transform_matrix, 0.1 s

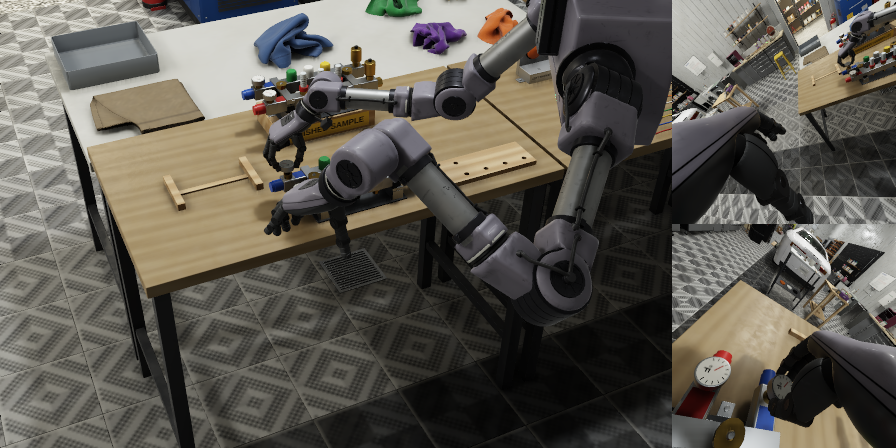R 649 -310 110, 0 -1 -100, 97 26 0, 30, tips 15 23 124, 22 68 125, 5 69 125, -12 43 56, -28 40 51. L 480 400 458, 0 0 -100, -82 57 0, 96, tips 15 12 123, 26 -105 124, 5 -106 125, -16 -106 122, -40 -102 103. Base. Camera 334 1490 1335, 8 -79 -61, -99 -10 -1
right matrix: -0.258 0.966 -0.003 0.649 0.966 0.258 -0.007 -0.310 -0.006 -0.005 -1.000 0.110; gripper: 0.030; thumb: 0.015 0.023 0.124; index: 0.022 0.068 0.125; middle: 0.005 0.069 0.125; ring: -0.012 0.043 0.056; little: -0.028 0.040 0.051
left matrix: -0.573 -0.820 -0.002 0.480 -0.819 0.573 -0.003 0.400 0.004 -0.001 -1.000 0.458; gripper: 0.096; thumb: 0.015 0.012 0.123; index: 0.026 -0.105 0.124; middle: 0.005 -0.106 0.125; ring: -0.016 -0.106 0.122; little: -0.040 -0.102 0.103
base: 0.000 0.000 0.000

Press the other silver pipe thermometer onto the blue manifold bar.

right matrix: -0.224 0.975 0.015 0.647 0.975 0.224 0.001 -0.311 -0.003 0.014 -1.000 0.109; gripper: 0.015; thumb: 0.018 0.044 0.118; index: 0.021 0.058 0.123; middle: 0.005 0.060 0.122; ring: -0.012 0.042 0.056; little: -0.027 0.040 0.051
left matrix: -0.573 -0.820 -0.002 0.480 -0.820 0.573 -0.003 0.400 0.004 0.000 -1.000 0.458
